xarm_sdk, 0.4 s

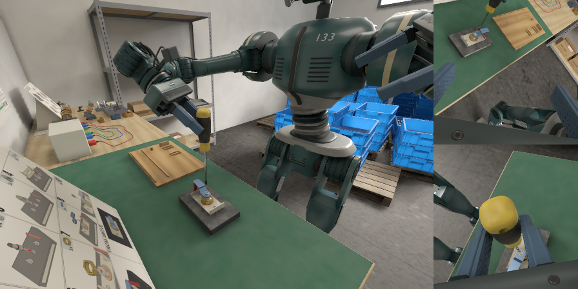R 483 -15 244, -40 62 -67, 85 52 -2, 33. L 284 230 350, 34 -76 -55, -75 -57 34, 110. Base. Camera 716 337 388, -56 -72 -42, -78 63 -3
right.set_servo_cartesian([483.2, -15.1, 243.8, -178.2, -47.7, 120.3])
right.set_gripper_position(252)
left.set_servo_cartesian([284.2, 230.2, 349.8, 148.3, -49.9, -27.2])
left.set_gripper_position(850)
base.move(0.0, 0.0, 0.0)

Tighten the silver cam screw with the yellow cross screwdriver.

right.set_servo_cartesian([483.2, -14.0, 234.2, -178.4, -48.4, 120.6])
right.set_gripper_position(2)
left.set_servo_cartesian([283.8, 229.9, 349.9, 148.3, -49.9, -27.2])
base.move(-0.1, -0.1, 0.0)
